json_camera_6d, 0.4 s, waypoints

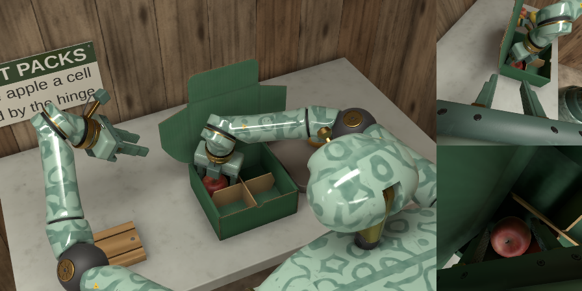R -3 86 1401, -5 56 83, 94 30 -15, 72. L -180 -1 1233, 70 18 70, 50 58 -65, 40. Base. Camera 1070, -4 -73 -69
{"right": {"position": [-0.003, 0.086, 1.401], "rotation": [0.332, -0.775, 0.538, 0.942, 0.300, -0.149], "gripper": 0.072}, "left": {"position": [-0.180, -0.001, 1.233], "rotation": [0.520, -0.794, -0.315, 0.496, 0.581, -0.646], "gripper": 0.040}, "base": [0.000, 0.000, 0.000]}

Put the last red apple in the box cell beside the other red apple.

{"right": {"position": [0.001, 0.047, 1.350], "rotation": [0.332, -0.775, 0.538, 0.942, 0.300, -0.150], "gripper": 0.072}, "left": {"position": [-0.180, -0.002, 1.233], "rotation": [0.521, -0.794, -0.315, 0.495, 0.581, -0.646], "gripper": 0.040}, "base": [0.000, 0.000, 0.000]}
